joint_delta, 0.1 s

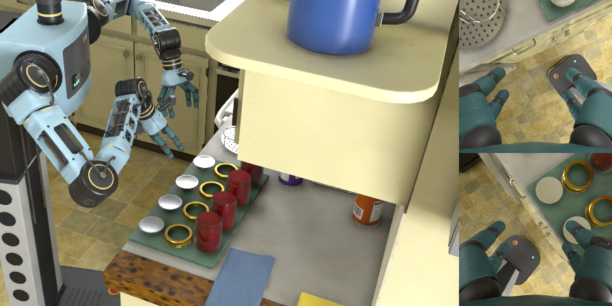R joints 45 28 -71 133 34 -92 137, 357 17 107, 37 31 -88, 64 -77 0, 82, tips 19 -49 131, 19 49 131, -19 49 131, -19 -49 131. L joints 40 83 -54 142 -110 69 -71, 360 221 108, 24 -20 -95, -64 -77 0, 82, tips 19 49 131, 19 -49 131, -19 -49 131, -19 49 131. Torso joints 804. Base. Camera 642 -1386 1041, -6 83 -56, 99 12 7

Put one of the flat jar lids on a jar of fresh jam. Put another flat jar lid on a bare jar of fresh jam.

R499507505497506508494499t500500500i500501500m500500500r500500499 L503485500493497512502499t500500500i500500500m500500500r500500500 B509494481
